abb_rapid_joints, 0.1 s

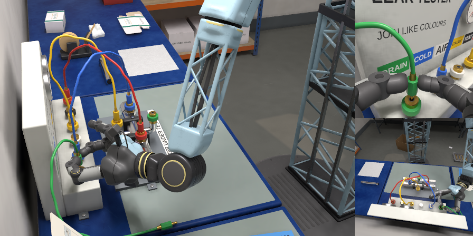R joints -25 96 4 57 78 -76 62, 901 142 922, 66 -72 -19, -74 -68 0, 10, tips 0 -19 157, 30 94 177, 0 14 160, -30 94 177. Torso joints 819. Base. Camera 998 957 1574, -33 -75 -57, -91 40 0
MoveAbsJ [-25.5,95.8,3.7,57.1,78.0,-75.6,62.0], vmax, fine, tool0;
g_MoveTo 9.5;
Set_thumb [0.0,-19.1,157.3];
Set_index [30.3,93.9,176.7];
Set_middle [0.0,13.7,159.8];
Set_ring [-30.3,93.8,176.7];
Set_torso [818.6];
Set_base [0.0,0.0,0.0];

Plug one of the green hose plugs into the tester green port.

MoveAbsJ [-25.5,96.5,3.8,56.3,78.0,-75.5,61.8], vmax, fine, tool0;
g_MoveTo 0.0;
Set_thumb [0.0,-8.8,151.9];
Set_index [30.3,93.8,176.8];
Set_middle [0.0,-3.3,150.2];
Set_ring [-30.3,93.7,176.8];
Set_base [-0.1,0.0,0.0];
